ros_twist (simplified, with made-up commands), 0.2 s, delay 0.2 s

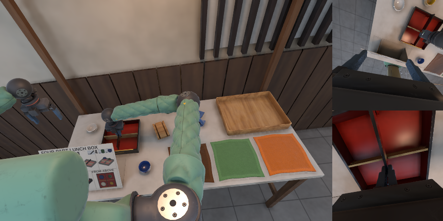R 740 61 882, 1 0 -100, -11 -99 0, 5. L 655 321 1230, 0 0 -100, 0 -100 0, 110. Base. Camera -28 -251 1878, 67 -3 -74, -16 -98 -10

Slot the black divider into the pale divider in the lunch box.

right_twist: {linear: {x: 0.001, y: 0.003, z: -0.023}, angular: {x: 0.01, y: 0.03, z: 0.00}}
right_gripper: {position: 0.000}
left_twist: {linear: {x: 0.000, y: 0.000, z: 0.000}, angular: {x: 0.00, y: 0.00, z: 0.00}}
left_gripper: {position: 0.110}
cmd_vel: {linear: {x: 0.000, y: 0.000}, angular: {z: 0.00}}
